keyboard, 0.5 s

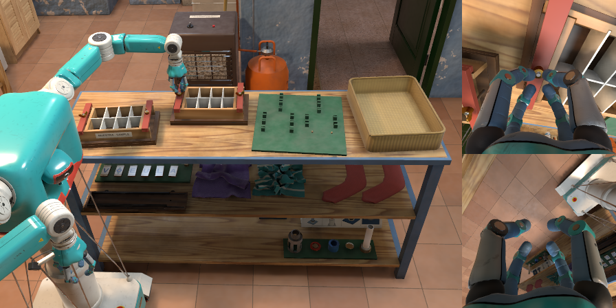R -443 1027 731, 0 100 0, 5 0 100, 34, tips 0 -24 123, 24 0 123, 0 24 123, -24 0 123. L -269 1115 1738, 0 100 0, 53 0 85, 17, tips 0 15 123, 16 0 123, 0 -15 123, -16 0 123. Base. Camera 1240, -2 65 76, 100 4 0

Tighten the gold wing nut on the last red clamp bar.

L> f18 e45 x1
